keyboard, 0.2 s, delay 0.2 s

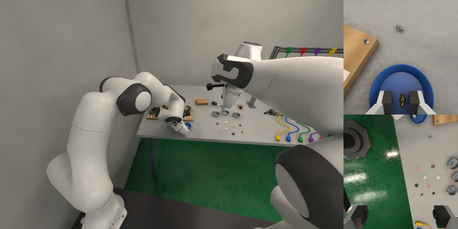R 270 388 578, -10 99 11, 26 -8 96, 80. L 104 705 722, 70 67 26, 35 0 -94, 19. Camera 725, 0 64 77, 100 0 0

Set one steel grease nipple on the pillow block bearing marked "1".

L> a20 r22 w2 q3
